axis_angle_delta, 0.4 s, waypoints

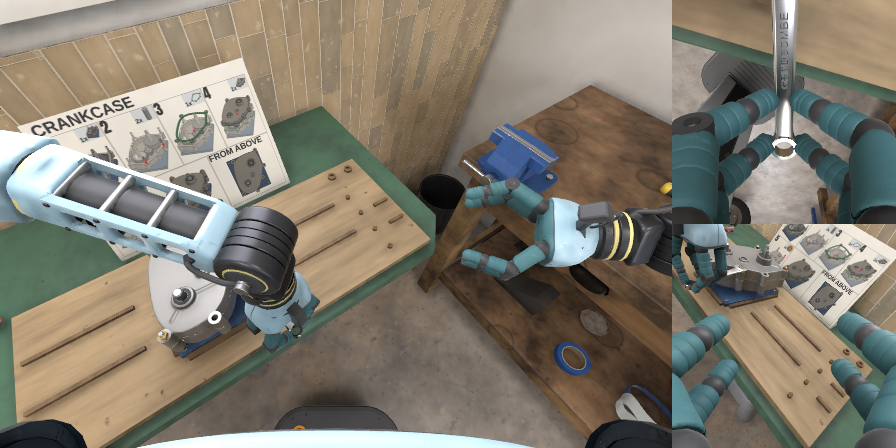R 365 -191 253, 26 93 -27, 93 -16 34, 70, tips 18 -43 129, 19 43 130, -19 43 129, -19 -43 130. L 276 76 122, -1 0 -100, 75 -66 -1, 6, tips 18 11 131, 19 -11 130, -19 -14 131, -19 14 131. Base. Head 0 55. Camera 125 -2 608, 57 0 -82, 0 -100 0

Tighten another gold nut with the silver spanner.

right position: 0.0 0.0 0.0; thumb: 0.0 0.0 0.1; middle: 0.0 -0.1 0.0
left position: -0.6 -1.9 0.4; rotation: 0.10 -0.07 0.99 1.4; gripper: 0.0; thumb: 0.0 -2.6 -1.5; index: 0.0 3.4 -2.3; middle: 0.0 3.8 -2.6; ring: 0.0 -4.0 -2.9
base: 0.0 0.0 0.0
head: 0.1 0.0
